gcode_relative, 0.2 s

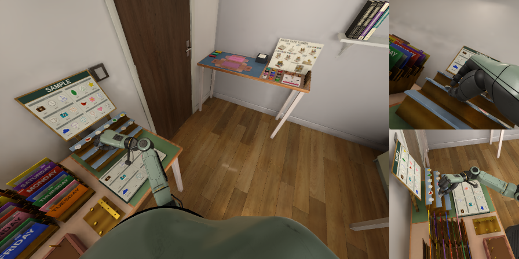R 729 133 120, 54 63 -56, 43 37 82, 0, tips 19 43 149, 22 69 150, 8 53 90, -13 49 80. Base. Camera 95 -45 722, 55 -38 -75, -57 -82 0

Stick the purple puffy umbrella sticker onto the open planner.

G91 G1 X-7.5 Y-2.0 Z9.4 A-0.8 B0.6 C0.0 S0.3
M100 (thumb) 0.8 1.4 0.7
